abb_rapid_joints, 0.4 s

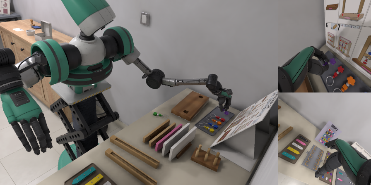R joints 10 75 39 115 80 -97 15, 415 -435 316, 0 0 -100, 100 0 0, 96, tips 15 -12 123, 21 106 124, 4 106 125, -13 107 122, -28 104 102. L joints 47 23 3 69 -14 -83 59, 624 505 54, 13 1 -99, -31 -95 -5, 7, tips 15 -36 124, 24 -58 126, 6 -58 125, -10 -41 57, -22 -41 52. Torso joints 229. Base. Camera 902 -585 738, -55 65 -52, 74 67 6
T_ROB_R: MoveAbsJ [9.9,74.8,38.8,115.1,79.9,-97.5,15.2], vmax, fine, tool0;
T_ROB_R: g_MoveTo 96.0;
T_ROB_R: Set_thumb [14.9,-12.0,123.1];
T_ROB_R: Set_index [21.1,105.6,124.2];
T_ROB_R: Set_middle [4.0,106.3,125.3];
T_ROB_R: Set_ring [-12.5,106.7,121.6];
T_ROB_R: Set_little [-28.1,104.4,102.2];
T_ROB_L: MoveAbsJ [46.8,23.2,2.9,69.1,-14.0,-83.2,59.1], vmax, fine, tool0;
T_ROB_L: g_MoveTo 6.8;
T_ROB_L: Set_thumb [14.9,-36.3,123.8];
T_ROB_L: Set_index [24.4,-57.7,125.6];
T_ROB_L: Set_middle [5.8,-58.5,124.8];
T_ROB_L: Set_ring [-10.2,-41.4,56.5];
T_ROB_L: Set_little [-21.7,-41.5,51.6];
Set_torso [228.6];
Set_base [0.0,0.0,0.0];

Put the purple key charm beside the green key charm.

T_ROB_L: MoveAbsJ [38.6,28.0,6.0,82.7,5.0,-78.3,32.8], vmax, fine, tool0;
T_ROB_L: g_MoveTo 0.0;
T_ROB_L: Set_thumb [16.5,-47.9,119.7];
T_ROB_L: Set_index [22.8,-50.2,123.1];
T_ROB_L: Set_middle [5.8,-53.6,122.3];
T_ROB_L: Set_ring [-10.3,-42.5,55.9];
T_ROB_L: Set_little [-21.0,-40.7,52.2];
